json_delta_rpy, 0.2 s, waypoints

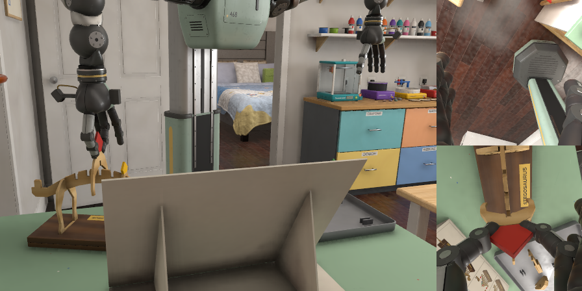R 237 -616 218, -1 2 -100, -61 79 2, 22, tips 0 -20 144, 23 79 144, 0 19 146, -23 79 144. L 424 349 371, 0 0 -100, 0 -100 0, 126, tips 0 76 145, 23 -74 147, 0 -74 147, -23 -74 147. Base. Camera 1003 -1040 439, -67 70 -25, 72 69 1

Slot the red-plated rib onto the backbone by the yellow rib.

{"right": {"position": {"x": 1.1, "y": -0.4, "z": -1.8}, "rotation": {"roll": 1.0, "pitch": 1.4, "yaw": 0.0}, "grip": 0.06, "thumb": {"thumb_x": 0.0, "thumb_y": 13.1, "thumb_z": -4.9}, "index": {"index_x": 0.0, "index_y": 0.4, "index_z": -0.2}, "middle": {"middle_x": 0.0, "middle_y": -23.6, "middle_z": -9.9}, "ring": {"ring_x": 0.0, "ring_y": 0.4, "ring_z": -0.1}}, "left": {"position": {"x": 0.0, "y": 0.7, "z": -0.2}, "rotation": {"roll": 0.0, "pitch": -0.1, "yaw": 0.0}}, "base": {"forward": -0.4, "left": 0.0, "turn_left": 0.0}}
